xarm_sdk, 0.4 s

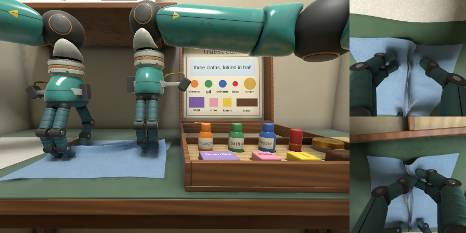R 481 49 32, 0 -1 -100, -100 3 0, 0, tips 0 7 140, 12 20 145, -12 19 145. L 483 219 17, -1 -1 -100, 100 -4 -1, 39, tips 0 30 145, 12 -27 146, -12 -24 146. Base. Head 0 7. Camera 181 0 118, 99 0 -12, 0 -100 0
right.set_servo_cartesian([480.8, 49.4, 31.7, 179.8, -0.4, -91.5])
right.set_gripper_position(0)
right.move_thumb(0.0, 6.5, 139.9)
right.move_index(11.5, 19.6, 144.7)
right.move_middle(-11.5, 18.9, 144.9)
left.set_servo_cartesian([482.7, 218.9, 16.8, -179.5, 0.3, 87.7])
left.set_gripper_position(262)
left.move_thumb(0.0, 30.2, 144.9)
left.move_index(11.5, -27.1, 146.0)
left.move_middle(-11.5, -24.4, 145.9)
base.move(0.0, 0.0, 0.0)
head.move(-0.1, 6.8)

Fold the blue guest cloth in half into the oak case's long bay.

right.set_servo_cartesian([481.0, 49.5, 31.6, 179.8, -0.4, -91.5])
right.move_thumb(0.0, 23.0, 128.0)
right.move_index(11.5, 2.7, 138.6)
right.move_middle(-11.5, 0.9, 137.9)
left.set_servo_cartesian([482.0, 218.8, 13.7, -179.3, 0.4, 87.7])
left.set_gripper_position(154)
left.move_thumb(0.0, 22.2, 142.8)
left.move_index(11.5, -18.2, 144.8)
left.move_middle(-11.5, -18.4, 144.6)
base.move(0.0, -0.2, 0.0)
head.move(-0.1, 6.9)
